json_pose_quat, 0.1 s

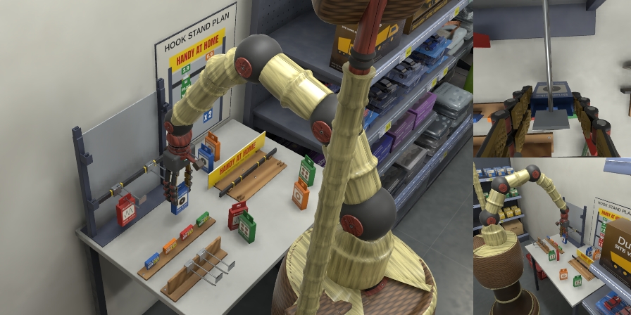R 616 161 133, 0 0 -100, 31 -95 0, 57. Camera -554 788 1447, 61 -44 -66, -54 -84 6
{"arm": {"position": [0.616, 0.161, 0.133], "rotation": [0.000, 0.988, 0.157, 0.000], "gripper": 0.057}}

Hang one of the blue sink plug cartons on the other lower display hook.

{"arm": {"position": [0.618, 0.162, 0.132], "rotation": [-0.001, 0.988, 0.157, 0.001], "gripper": 0.055}}
